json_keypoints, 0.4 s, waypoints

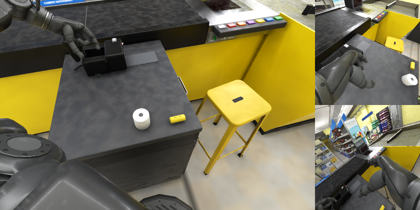R 386 81 474, 32 84 -44, 95 -31 9, 96, tips 15 -12 123, 21 106 124, 4 106 125, -13 107 122, -28 104 102. L 394 538 198, -10 -61 -79, -98 -5 16, 44, tips 15 -6 124, 15 -87 125, 6 -44 74, -10 -40 66, -21 -39 59. Camera 85 43 525, 52 34 -79, 52 -86 -3
{"right": {"points": [347.9, -20.4, 526.6, 331.0, 98.4, 468.5, 440.8, 62.7, 479.5], "thumb": [14.9, -12.0, 123.1], "index": [21.1, 105.6, 124.2], "middle": [3.9, 106.3, 125.3], "ring": [-12.6, 106.7, 121.6], "little": [-28.2, 104.3, 102.2]}, "left": {"points": [405.8, 611.2, 292.7, 362.4, 536.3, 203.5, 425.6, 539.8, 193.0], "thumb": [15.2, -6.0, 124.2], "index": [15.1, -87.0, 125.5], "middle": [6.0, -43.6, 74.2], "ring": [-9.8, -40.3, 65.7], "little": [-21.1, -39.0, 59.4]}}

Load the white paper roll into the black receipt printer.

{"right": {"points": [347.5, -20.3, 526.7, 330.7, 98.5, 468.6, 440.5, 62.7, 479.6]}, "left": {"points": [411.9, 504.0, 195.7, 343.1, 426.5, 127.1, 403.8, 405.6, 120.2], "thumb": [15.2, -6.1, 124.2], "index": [15.1, -87.2, 125.5], "middle": [6.0, -43.5, 73.6], "ring": [-9.8, -40.4, 65.3], "little": [-20.8, -39.0, 59.4]}}
